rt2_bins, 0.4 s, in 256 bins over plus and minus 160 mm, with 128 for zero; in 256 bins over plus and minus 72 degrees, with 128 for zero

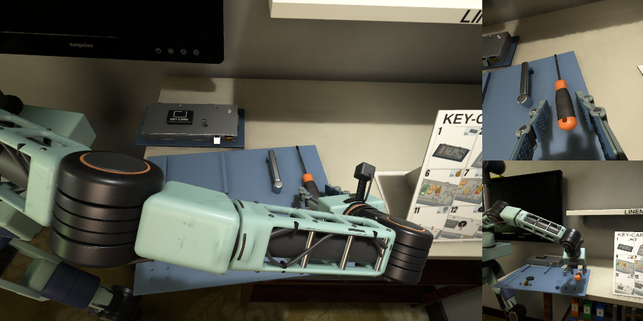R 640 119 56, -20 67 -71, 95 30 1, 51. Base. Camera 506 -228 613, -7 59 -81, 99 17 3

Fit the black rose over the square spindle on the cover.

0 87 107 162 111 122 132 156 128 128 128
